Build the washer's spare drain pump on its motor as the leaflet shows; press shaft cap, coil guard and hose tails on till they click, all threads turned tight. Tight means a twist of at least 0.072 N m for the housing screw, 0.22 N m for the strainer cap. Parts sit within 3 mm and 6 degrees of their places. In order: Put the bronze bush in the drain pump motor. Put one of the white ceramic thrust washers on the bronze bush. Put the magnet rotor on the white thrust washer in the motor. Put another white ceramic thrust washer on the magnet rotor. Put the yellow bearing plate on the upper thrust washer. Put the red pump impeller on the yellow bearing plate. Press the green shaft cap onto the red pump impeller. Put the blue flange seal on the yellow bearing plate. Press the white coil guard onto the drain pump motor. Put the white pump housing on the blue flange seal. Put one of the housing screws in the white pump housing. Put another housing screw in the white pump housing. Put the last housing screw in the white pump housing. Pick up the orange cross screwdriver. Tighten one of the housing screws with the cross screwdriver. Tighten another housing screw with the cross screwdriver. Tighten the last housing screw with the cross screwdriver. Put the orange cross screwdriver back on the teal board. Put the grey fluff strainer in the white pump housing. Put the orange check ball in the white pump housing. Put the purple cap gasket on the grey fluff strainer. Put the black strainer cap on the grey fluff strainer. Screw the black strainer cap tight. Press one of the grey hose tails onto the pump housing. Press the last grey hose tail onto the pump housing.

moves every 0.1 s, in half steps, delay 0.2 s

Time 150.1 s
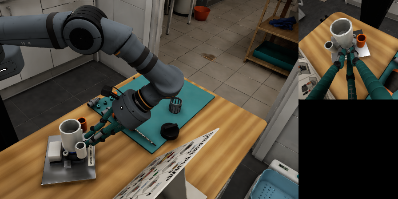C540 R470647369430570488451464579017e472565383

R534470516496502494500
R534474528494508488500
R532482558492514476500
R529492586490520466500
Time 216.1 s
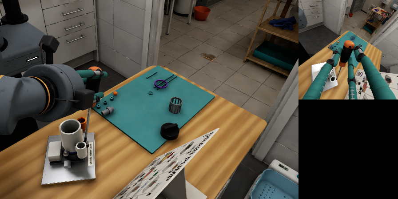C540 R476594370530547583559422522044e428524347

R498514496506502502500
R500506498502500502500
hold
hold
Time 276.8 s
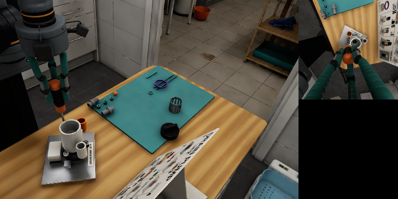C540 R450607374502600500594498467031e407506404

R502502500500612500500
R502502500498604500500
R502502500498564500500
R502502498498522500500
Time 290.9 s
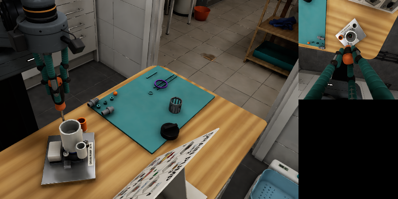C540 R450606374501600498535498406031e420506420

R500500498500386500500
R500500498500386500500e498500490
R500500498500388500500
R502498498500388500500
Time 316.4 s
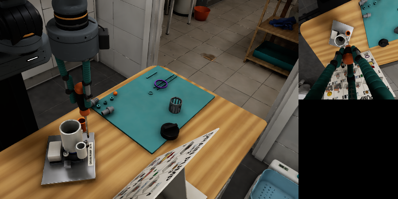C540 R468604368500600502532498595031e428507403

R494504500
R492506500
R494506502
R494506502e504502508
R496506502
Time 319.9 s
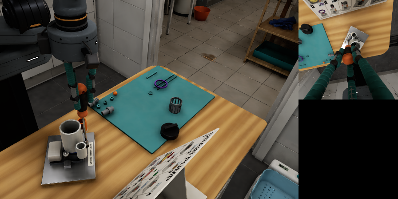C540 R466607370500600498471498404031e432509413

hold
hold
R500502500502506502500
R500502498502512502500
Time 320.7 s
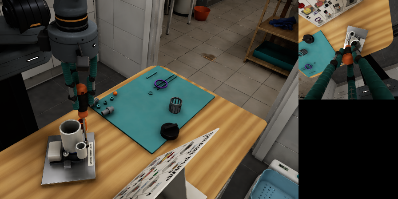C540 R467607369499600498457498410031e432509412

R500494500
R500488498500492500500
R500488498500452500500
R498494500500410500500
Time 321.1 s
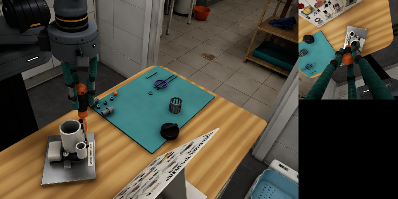C540 R466607370499600498457498410031e432509412

R498500500500390500500
R498500500500388500500
R498498498500388500500
R498500498502386498500
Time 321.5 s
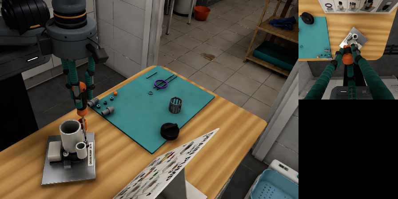C540 R466605369500600498514498401031e431508412

R498500498502388500500e498500494
R498500498500388500500
R500500500500386500500
R500500498500386500500
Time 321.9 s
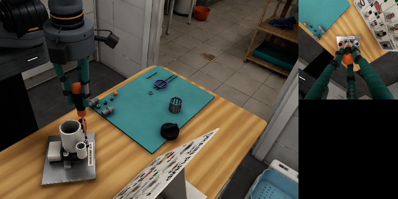C540 R466605369502600499584498446031e429507410

R500500496500388500500
R500500498500386500500
R500498498502386500500
R500498498502386500500
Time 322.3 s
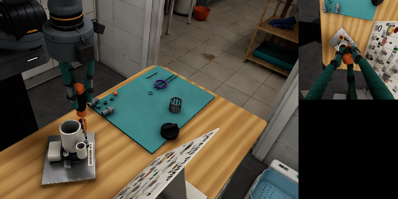C540 R466606369501600500596499529031e428507408

R502500498500388498500
R502500500500388498500
R502500500500386500500
R502500500500386500500
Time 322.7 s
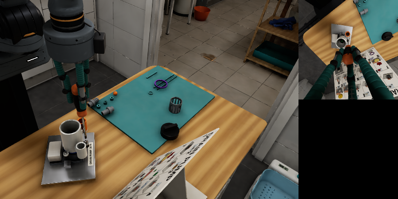C540 R466605368501600502540498592031e427507404

R502500500500388500500
R502500500500388500500e498500490
R502500502502386500500
R502500502500394500500
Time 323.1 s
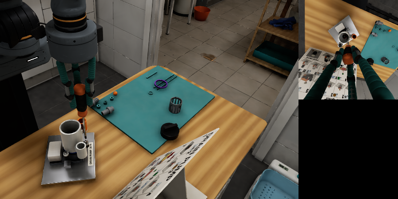C540 R466605368499600501455498590031e426507401

R500508500500434498500
R500514500500486498500
R500510500500546500500
R500508500500592502500
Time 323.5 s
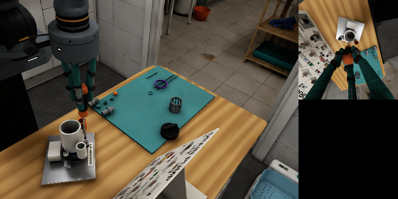C540 R467606368498600501407498538031e425507398

R500508498502612502500
R498508498502616500500
R496508500500616500500
R498508502500616502500
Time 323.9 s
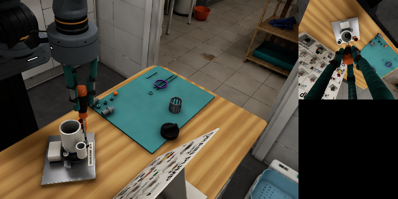C540 R467607368499600502441498581031e426507399

R498508502500616502500
R498508502502616502500
R496508502502616500500e512502518
R498508504502616502500
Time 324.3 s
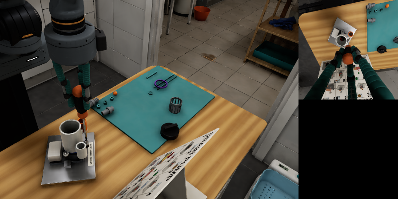C540 R466607368501600502525498597031e427507403

R498508504502616502500
R498508504502616502500
R498508504502616502500
R500508504502616502500
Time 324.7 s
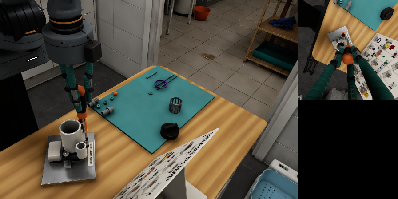C540 R466607368502600501590498544031e429507407

R500508506502616502500
R502508504502616500500
R502508504502616500500
R502508504502616500500
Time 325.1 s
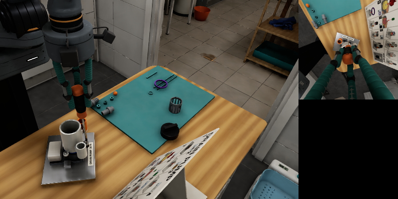C540 R466607369502600499591498459031e430507410

R502508504502616500500
R502508502502616500500
R504508502502616500500
R504508500502610500500
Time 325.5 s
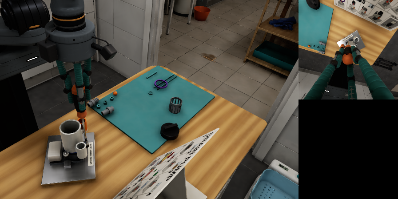C540 R466607369501600497528497404031e431508412

R502508500502568498500
hold
hold
R502508502502502500500
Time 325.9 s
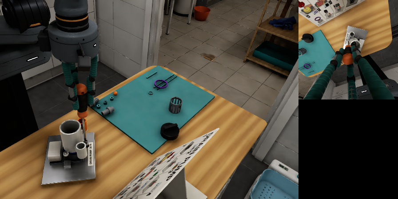C540 R466607369499600498458498409031e433509412

hold
hold
R500498502
R500490500502494500500
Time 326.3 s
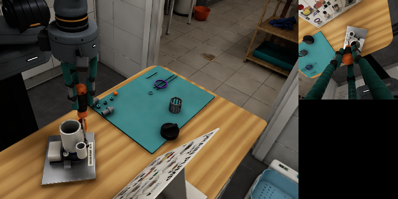C540 R466607369499600498456498410031e433509412

R498488498500454500500
R496494500500410498500
R498500500500390498500
R498500498500386500500
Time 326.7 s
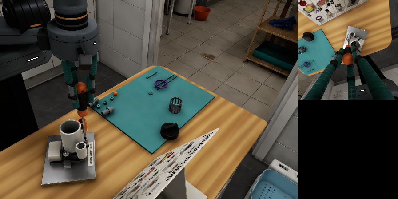C540 R466605369499600498470498404031e432509412

R500500498500386500500
R498500500500388500500
R498500500500388500500
R500498500500386498500e496500496
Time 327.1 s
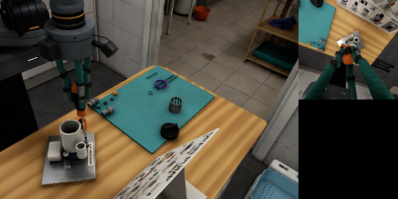C540 R466605369501600499553498415031e430508411

R500500498500388498500
R498500498500386500500
R500500498500386500500
R500500498500388500500
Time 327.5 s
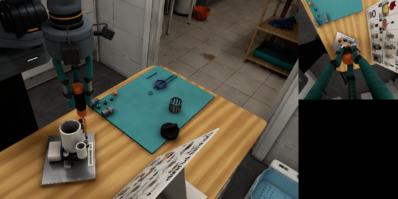C540 R466605369502600500599498485031e429507409

R500500498500386500500
R502500500500386500500
R502500500500386500500
R500500498500388500500
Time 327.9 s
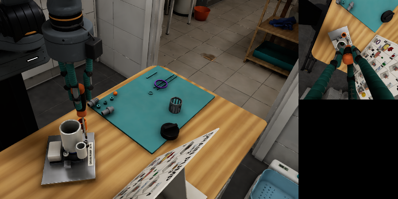C540 R466605368501600501575498566031e428507406

R500500500500388500500
R502500500500386500500
R502498500500388500500
R502498500502388500500e496500490
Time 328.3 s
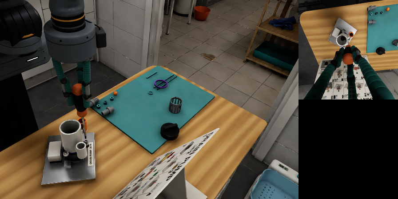C540 R466605368500600502498498600031e426507402

R502500502502386500500
R502502502500394500500
R500508500500434500500
R498514500500486498500
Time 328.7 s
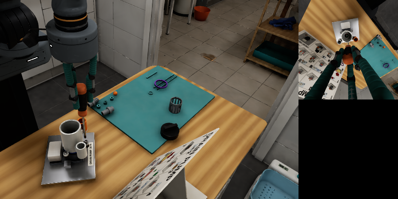C540 R467605368498600501423498563031e425507399

R500512500500546498500
R500506500500592500500
R500506500502610502500
R500506498502614502500
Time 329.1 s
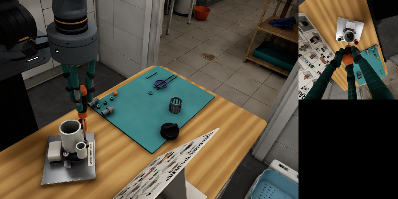C540 R466607368499600501415498552031e425507399

R498506500500616500500
R498506500500616500500
R498506500500616502500
R498506500502616502500
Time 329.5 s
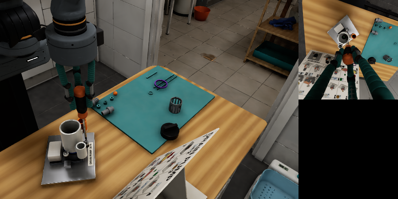C540 R466607368500600502482498598031e427507401

R498506502500616502500
R498506502500616502500
R498506502500616502500
R498506502502616502500
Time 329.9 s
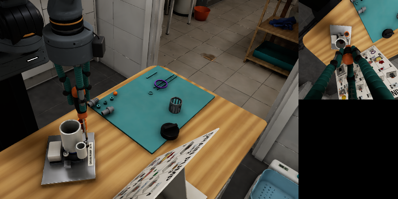C540 R466607368502600502564498577031e428507404

R498506502502614502500
R500506504502614502500
R500506504500616502500
R500506504502616502500
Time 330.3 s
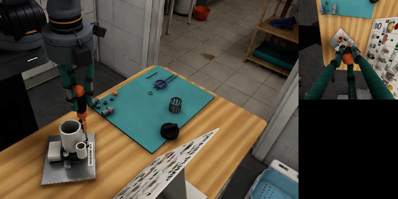C540 R466607368503600500600497501031e429507407

R500506502502616500500
R500506502502616500500
R502506504502614500500
R502506502502616502500
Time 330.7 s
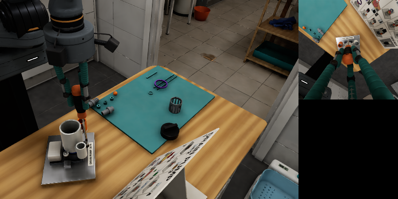C540 R466607369502600498565498424031e430508410

R502506502502616500500
R502506502502608500500
R502506502502568500500
hold
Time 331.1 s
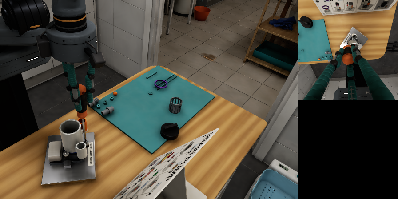C540 R466607369500600498484498401031e432508411

hold
hold
R500496500
R500488500502494500500
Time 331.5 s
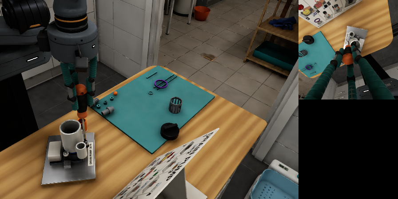C540 R466607369499600498456498410031e432509411

R498488500500454500500
R498494500498410500500
R498500500500390500500
R500500498500388500500e498498498
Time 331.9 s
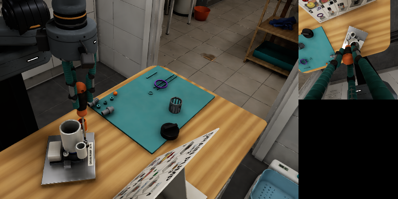C540 R466605369500600498480498402031e431508412

R500500498500386500500
R498500502500386500500
R498500500500386500500
R500500498500388500500
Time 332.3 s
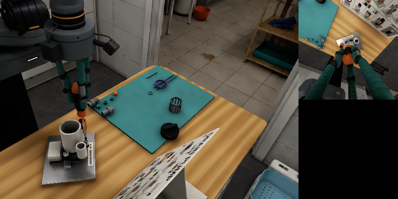C540 R466605369501600498562498421031e430508411

R500500498502388500500
R500498498502386500500
R500500498500386498500
R500500500500386498500
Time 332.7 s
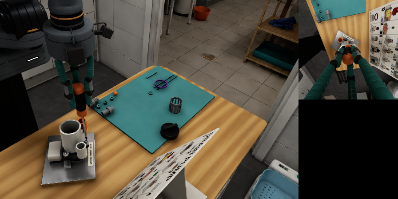C540 R466605369501600500600499496031e429507409

R500498500500386500500
R500500500500388502500
R500502500502388500500e500500486
R500500500502386500500
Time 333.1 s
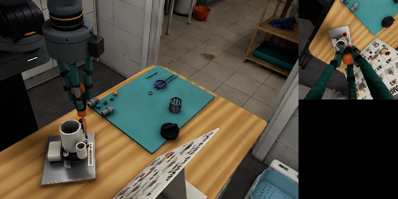C540 R466605368501600501567498574031e427507406

R502498500500386500500
R502500498500388500500
R500500500500388500500
R500500500500386498500
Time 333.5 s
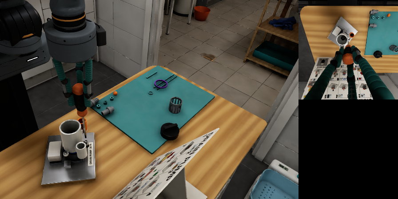C540 R466605368499600502487498599031e427507403

R500500502500386498500
R500500502500396500500
R502508500500436500500
R502516500502486500500
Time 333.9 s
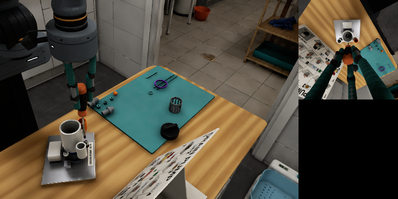C540 R466605368498600501416498554031e425506399

R500512500502544500500
R498504500500592500500
R498504500500612500500e512502520
R500504498500614502500
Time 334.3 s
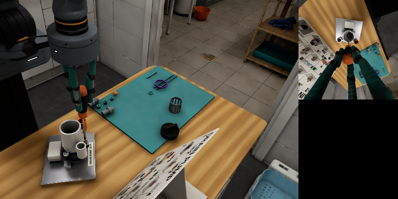C540 R466607368499600502419498559031e425507398

R500504500500616502500
R498504500500616502500
R496504500500614502500
R498504500500616502500
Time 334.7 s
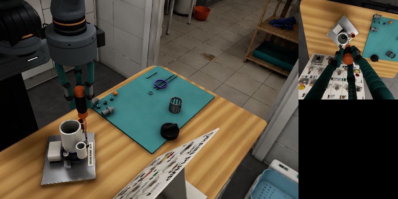C540 R466607368500600502493498600031e427507401

R498504500500616502500
R498504502500616502500
R498504502502616502500
R498504502502616502500
